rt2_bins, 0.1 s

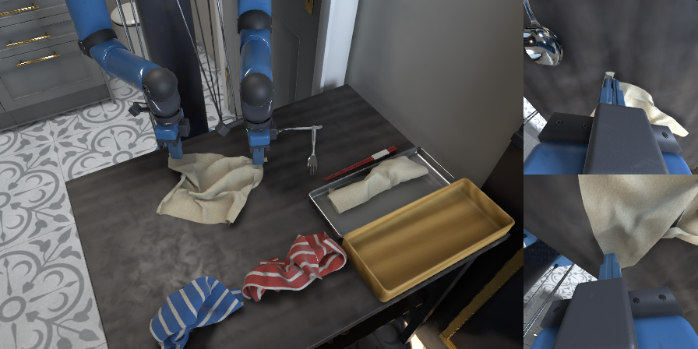R 337 -148 13, 1 0 -100, 84 -54 1, 0. L 454 35 14, 0 0 -100, 94 -34 0, 2. Base. Camera 1104 -284 790, -58 30 -76, 46 89 -1

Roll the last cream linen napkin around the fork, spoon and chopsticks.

0 128 128 128 128 128 128 236 128 128 128 128 128 128 235 128 128 128
